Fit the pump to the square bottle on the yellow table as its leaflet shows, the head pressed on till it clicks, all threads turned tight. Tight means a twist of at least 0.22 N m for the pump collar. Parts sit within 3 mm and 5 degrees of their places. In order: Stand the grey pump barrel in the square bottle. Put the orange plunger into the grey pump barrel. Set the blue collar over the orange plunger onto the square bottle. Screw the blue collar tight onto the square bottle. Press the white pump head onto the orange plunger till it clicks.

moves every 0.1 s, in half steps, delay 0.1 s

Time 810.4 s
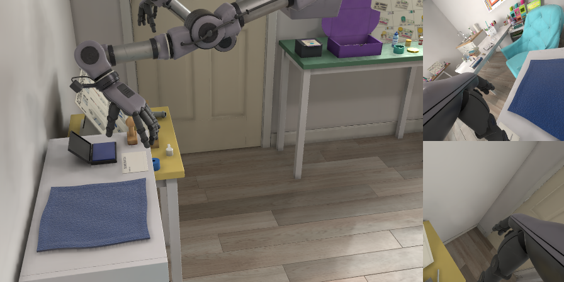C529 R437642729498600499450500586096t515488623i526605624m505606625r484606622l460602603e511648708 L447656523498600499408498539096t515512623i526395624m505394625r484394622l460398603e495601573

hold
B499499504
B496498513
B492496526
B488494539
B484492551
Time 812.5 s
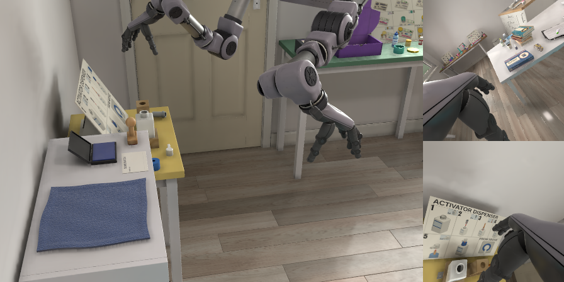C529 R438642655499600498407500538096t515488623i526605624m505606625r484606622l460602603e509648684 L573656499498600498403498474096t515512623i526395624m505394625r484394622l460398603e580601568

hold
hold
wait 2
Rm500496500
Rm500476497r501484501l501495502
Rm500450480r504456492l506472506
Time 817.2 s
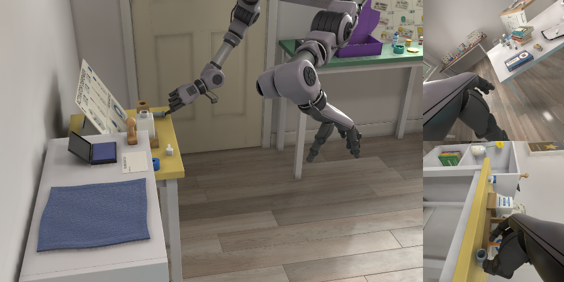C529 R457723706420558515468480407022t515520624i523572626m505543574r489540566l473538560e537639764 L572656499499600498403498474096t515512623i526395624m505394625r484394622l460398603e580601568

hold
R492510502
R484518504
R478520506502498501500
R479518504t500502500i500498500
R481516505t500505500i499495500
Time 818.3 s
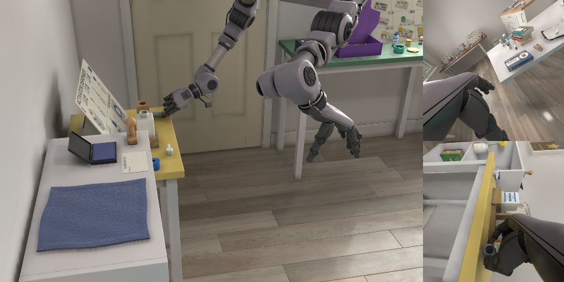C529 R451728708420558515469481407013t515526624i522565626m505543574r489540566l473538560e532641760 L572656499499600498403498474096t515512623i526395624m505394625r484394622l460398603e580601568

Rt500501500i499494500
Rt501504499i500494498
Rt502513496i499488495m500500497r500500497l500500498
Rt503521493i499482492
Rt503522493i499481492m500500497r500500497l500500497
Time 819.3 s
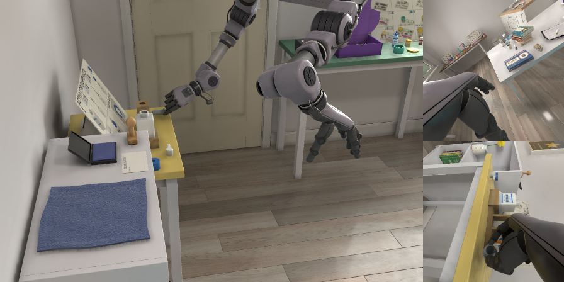C529 R453724707421560515468481407007t513530624i522561625m505544568r489540560l473538555e534639763 L572656499499600498403498474096t515512623i526395624m505394625r484394622l460398603e580601568

R527432481495508472500m500500497r500501497l500501498
R522438478494508471500
R517446478492508474500
R512452479493508475500t506520494m500501498r500502499l500501498
R510454478493508475500
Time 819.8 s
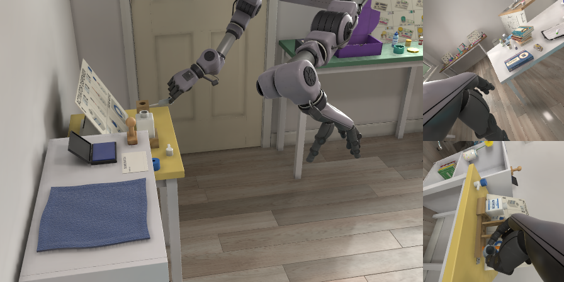C529 R460709702438577516458484411007t513530624i522561625m505544565r488541557l473539553e540632771 L572656499499600498403498474096t515512623i526395624m505394625r484394622l460398603e580601568

R509456475493508475500
R507454472492508474500
R505448464490510469500
R499444458489510466500
R492444454488510465500
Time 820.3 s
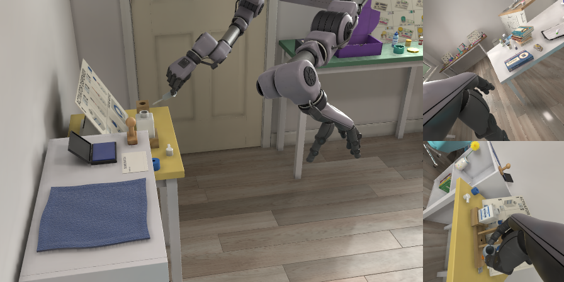C529 R463697695460591512448488415008t514530624i522561625m505545563r488543556l472540551e541632771 L572656499499600498403498474096t515512623i526395624m505394625r484394622l460398603e580601568

R487448454487510467500
R483450453487510467500
R478452450485510466500
R470454451484510468500
R466458451482510467500
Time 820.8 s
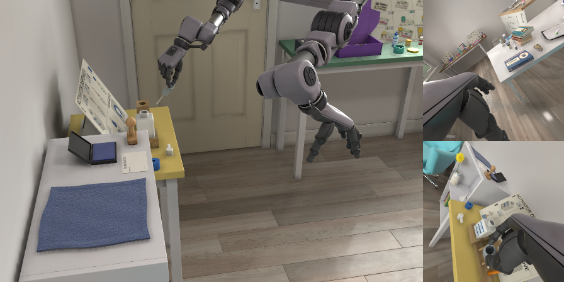C529 R460684682489599503439496421008t514530624i522561625m505545563r488543556l472540551e518626772 L572656499499600498403498474096t515512623i526395624m505394625r484394622l460398603e580601568

R462460453481510468500
R460464454481510468500
R460468454481508468500
R455470454480508470500
R451470453480510470500
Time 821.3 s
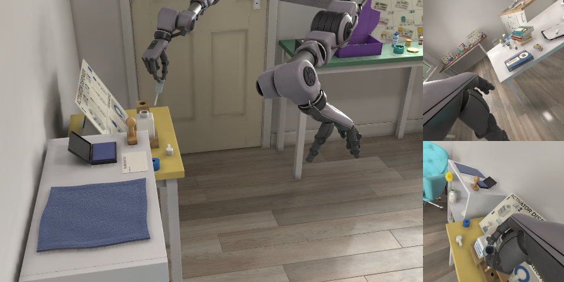C529 R452674669517598486432502427008t514530624i522561625m505545563r488543556l472540551e498618767 L572656499499600498403498474096t515512623i526395624m505394625r484394622l460398603e580601568

R446472453481510473500
R444476449483508477500
R451484456489504487500t506521493l500501500
R463492468495502493500
R479498484
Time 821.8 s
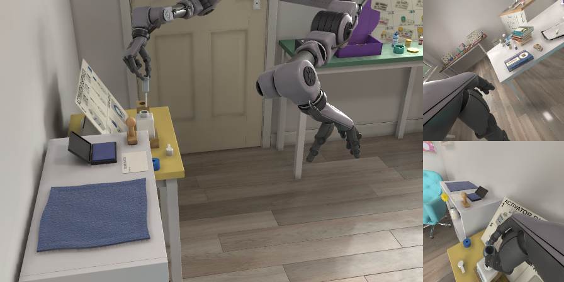C529 R439667656536588470428506431008t514530624i522561625m505545563r488543556l472540551e491626752 L572656499499600498403498474096t515512623i526395624m505394625r484394622l460398603e580601568

R492500493
hold
hold
hold
R498514499
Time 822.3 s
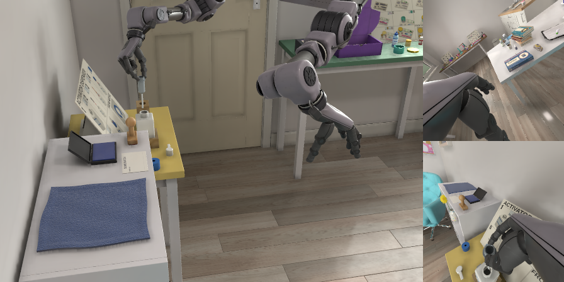C529 R436666654537588470428507431008t515530624i522561625m505545563r488543556l472540551e491629747 L572656499499600498403498474096t515512623i526395624m505394625r484394622l460398603e580601568

R497530501
R500548500
R500558500
R500562500
R500558500
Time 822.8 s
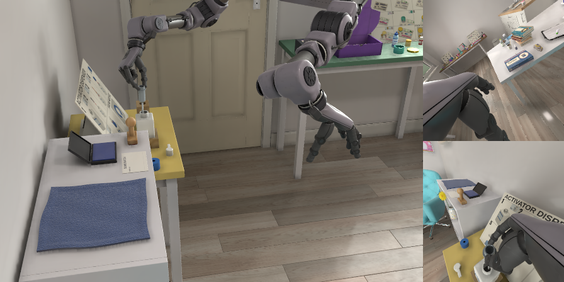C529 R436677654537588470428507431008t515530624i522561625m505545563r488543556l472540551e494634743 L572656499499600498403498474096t515512623i526395624m505394625r484394622l460398603e580601568

R500550500
R500542500
R500544500
R500546500
R500546500
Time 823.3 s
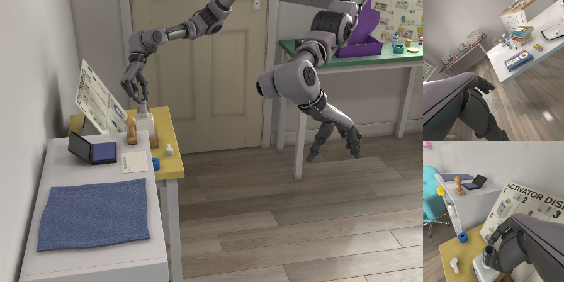C529 R436690654537588470428507431008t515530624i522561625m505545563r488543556l472540551e498640738 L572656499499600498403498474096t515512623i526395624m505394625r484394622l460398603e580601568

R500540500
R500530500
R500518500
R499508502
hold
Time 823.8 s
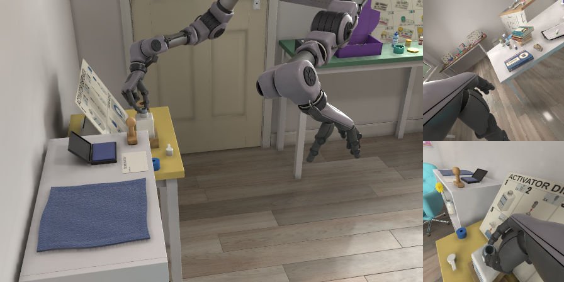C529 R436698654537588470428507431008t515530624i522561625m505545563r488543556l472540551e501643734 L572656499499600498403498474096t515512623i526395624m505394625r484394622l460398603e580601568

R500500500
hold
Rt504519494i499484494
Rt504514496i499490497m500499503
Rt502497502i500506502m500498522r500499501
Rt501478503i503528503m500515550r500498505l500499502
Rt499462500i503533501m500548555r500499505l500499504
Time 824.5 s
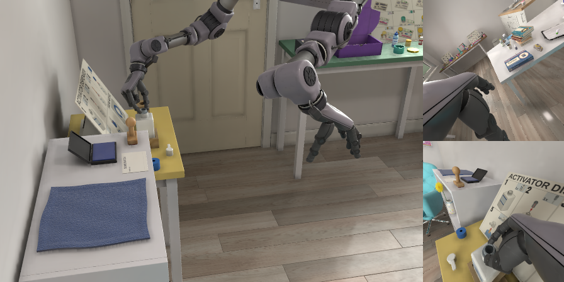C529 R436698654537588470428507431010t516528625i522565627m505541578r488542557l472540551e501643734 L572656499499600498403498474096t515512623i526395624m505394625r484394622l460398603e580601568

Rt499466498i503532497m500556536r500499506l501497506
Rt499479496i502519495r500499506l501498506
Rt500491498i501510497m500520500
Rt500496499m500512500l500500502
Rm500508500
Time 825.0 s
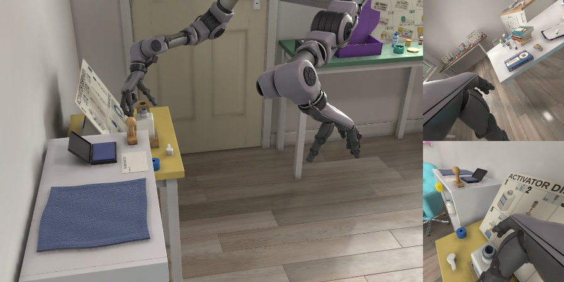C529 R436698654537588470428507431096t515489623i526602625m505601625r489540566l473537559e501643734 L572656499499600498403498474096t515512623i526395624m505394625r484394622l460398603e580601568

hold
R499498502t500501500i500499500m500498499
R495488513t500505502i500495501m500494500
R489478531498500499500t500508501i499493500m500491500
R482472559492502498500t500510501i499493499m500490500
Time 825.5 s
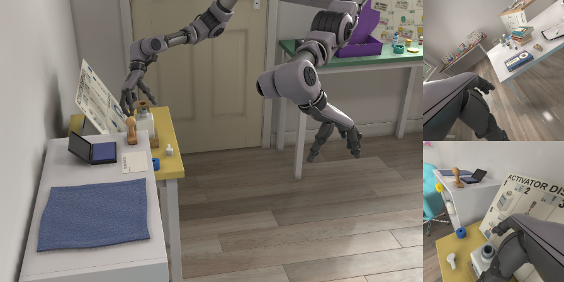C529 R435696656537588470428506431094t515491624i525597627m505602625r489540566l473537559e500643735 L572656499499600498403498474096t515512623i526395624m505394625r484394622l460398603e580601568

R478474579486502497500t500510500m500490500
R475484596482500495500t500510500i500495499m500490500
R473494604480500495500t500510500i499493500m500489500
R471508608478502494500t500511500i499491500m500489500
R473522604478504494500t500511500i499490500m500489500
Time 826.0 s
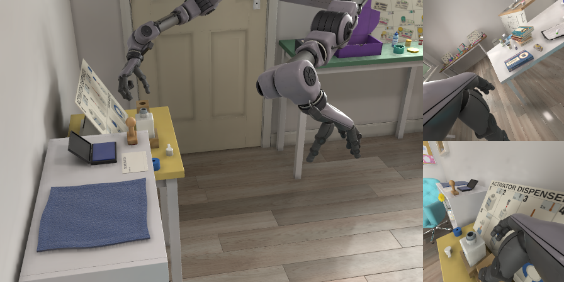C529 R429692678539582458428499431063t515507624i524587626m505585625r489540566l473537559e493625755 L572656499499600498403498474096t515512623i526395624m505394625r484394622l460398603e580601568

R477538597478502494500t500511500i499489500m500489500
R481548586479502497500t500510500i499489500m500489500
R490554561483500497500t500509500i499489500m500490500
R500556541489500499500t500509500i499494500m500495500
R507544516494500499500t500503500i500495500m500497500
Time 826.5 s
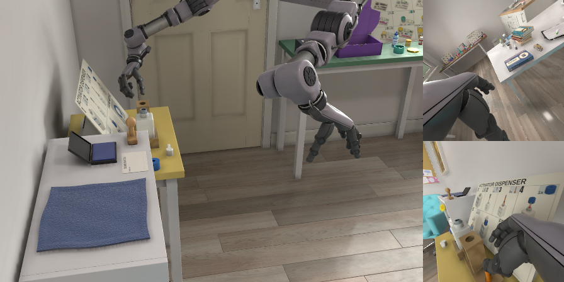C529 R425703700541572443426489434031t515523625i523570626m505568625r489540566l473537559e488625749 L572656499499600498403498474096t515512623i526395624m505394625r484394622l460398603e580601568

R508532502t500503500
R505516499t500504499i500496499m500496499
R501506498t500501500i500499500m500499500
Rt500501500
hold
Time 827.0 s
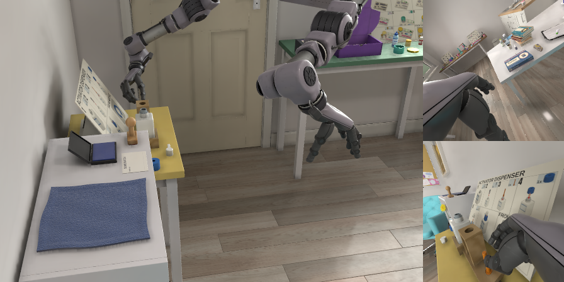C529 R426708700541570442426488434022t515528624i522566625m505565625r489540566l473537559e485628740 L572656499499600498403498474096t515512623i526395624m505394625r484394622l460398603e580601568

Rm500501500
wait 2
R505506496
R509514489
R511518485
R511516485t500502500i500497500m500499500
